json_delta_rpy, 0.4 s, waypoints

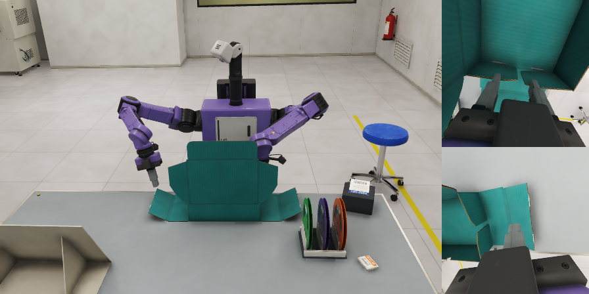R 517 -325 922, 17 23 -96, 3 -97 -23, 0. L 519 99 890, -4 -1 -100, -100 -1 4, 56. Base. Camera 1929 35 1744, -90 -6 -42, -5 100 -3

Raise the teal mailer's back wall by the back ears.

{"right": {"position": {"x": -0.9, "y": -55.7, "z": -61.8}, "rotation": {"roll": 5.1, "pitch": 10.0, "yaw": 1.9}}, "left": {"position": {"x": 0.2, "y": 1.2, "z": -2.6}, "rotation": {"roll": -0.2, "pitch": 0.4, "yaw": 0.0}}, "base": {"forward": 0.1, "left": 0.0, "turn_left": -0.1}}
